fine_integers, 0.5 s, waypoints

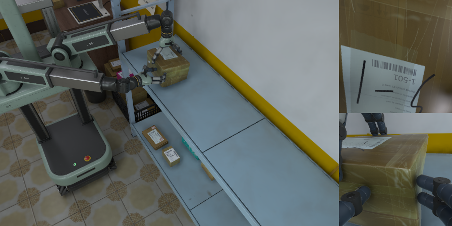R 420 558 839, -19 95 -24, 98 20 0, 55, tips 0 -39 145, 12 33 146, -12 34 146. L 345 647 855, 0 0 -100, -2 -100 0, 126, tips 0 85 138, 12 -88 137, -12 -87 137. Camera 1366 13 1807, -54 35 -77, 53 85 2
41986,55762,83860,-12184,-14833,-9516,5549,0,-3894,14528,1151,3297,14646,-1152,3433,14631,34545,64663,85465,31393,-318,67,12610,0,8515,13840,1152,-8806,13687,-1151,-8675,13717

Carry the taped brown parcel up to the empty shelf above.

41798,56308,83289,-12307,-14857,-9585,7258,0,-4641,14516,1151,4488,14646,-1152,4505,14630,34547,64478,85313,31396,-513,52,12610,0,9022,13493,1151,-9308,13448,-1152,-9245,13489
